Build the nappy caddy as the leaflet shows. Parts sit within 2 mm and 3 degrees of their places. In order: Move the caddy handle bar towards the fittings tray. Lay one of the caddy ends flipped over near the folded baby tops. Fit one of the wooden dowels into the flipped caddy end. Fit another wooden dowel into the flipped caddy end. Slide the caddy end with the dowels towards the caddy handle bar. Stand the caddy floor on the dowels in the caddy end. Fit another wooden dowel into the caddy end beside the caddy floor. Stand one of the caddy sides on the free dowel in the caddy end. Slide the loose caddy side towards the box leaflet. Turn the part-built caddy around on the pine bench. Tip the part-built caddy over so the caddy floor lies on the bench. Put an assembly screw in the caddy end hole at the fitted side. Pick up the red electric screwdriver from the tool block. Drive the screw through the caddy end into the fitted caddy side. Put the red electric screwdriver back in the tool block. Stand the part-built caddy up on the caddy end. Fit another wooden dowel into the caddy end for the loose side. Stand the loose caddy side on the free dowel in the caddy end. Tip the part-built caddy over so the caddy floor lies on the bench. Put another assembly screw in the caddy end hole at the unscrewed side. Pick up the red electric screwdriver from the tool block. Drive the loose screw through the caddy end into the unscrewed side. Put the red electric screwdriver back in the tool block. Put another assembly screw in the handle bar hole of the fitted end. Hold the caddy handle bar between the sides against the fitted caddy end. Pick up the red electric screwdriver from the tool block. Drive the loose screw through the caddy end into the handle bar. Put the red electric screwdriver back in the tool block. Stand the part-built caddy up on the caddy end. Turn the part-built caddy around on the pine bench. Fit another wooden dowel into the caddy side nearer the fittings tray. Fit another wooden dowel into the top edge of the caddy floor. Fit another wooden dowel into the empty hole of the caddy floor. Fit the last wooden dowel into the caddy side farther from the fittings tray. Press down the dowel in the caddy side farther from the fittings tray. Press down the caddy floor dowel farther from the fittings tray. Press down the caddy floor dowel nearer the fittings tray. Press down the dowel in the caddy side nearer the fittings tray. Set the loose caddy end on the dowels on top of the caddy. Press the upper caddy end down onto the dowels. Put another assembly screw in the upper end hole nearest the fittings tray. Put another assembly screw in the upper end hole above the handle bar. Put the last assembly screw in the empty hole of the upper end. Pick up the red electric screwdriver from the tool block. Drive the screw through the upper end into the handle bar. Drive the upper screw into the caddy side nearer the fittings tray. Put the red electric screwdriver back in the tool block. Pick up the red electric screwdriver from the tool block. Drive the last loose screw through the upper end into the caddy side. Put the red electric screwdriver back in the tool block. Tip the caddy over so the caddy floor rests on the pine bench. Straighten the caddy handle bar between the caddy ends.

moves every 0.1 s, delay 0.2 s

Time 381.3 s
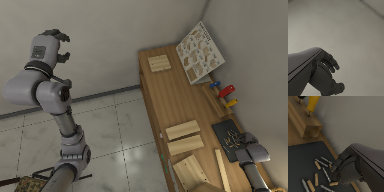C566 R653721263500600500573500568004t515538625i521556625m505557625r489540566l473538559e604633182 L424590339497567574490573433036t515479624i523428625m505428625r487428622l466427610e427643243 E500566

R498499499500506500500
R495499499500512500500
R493499497500519500500
R491498497500524500500
R491498496500526500500
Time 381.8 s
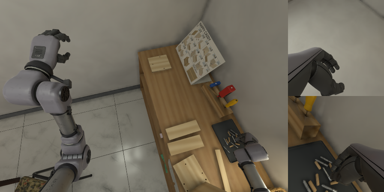C566 R652720263500600500581500559004t515538625i521556625m505557625r489540566l473538559e602634182 L424590339497567574490573433036t515479624i523428625m505428625r487428622l466427610e427643243 E500566

R491498497500527500500
R491498496500527500500
R490498496500527500500
R491498497500524499500
R493499497499520500500
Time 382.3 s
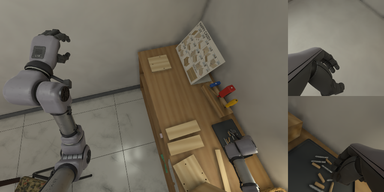C566 R648719261500600501599500516004t515538625i521556625m505557625r489540566l473538559e596639186 L424590339497567574490573433036t515479624i523428625m505428625r487428622l466427610e427643243 E500566

R495499498499516500500
R497499498499512500500
R498499499500506500500
R499500499500502500500
R500500500
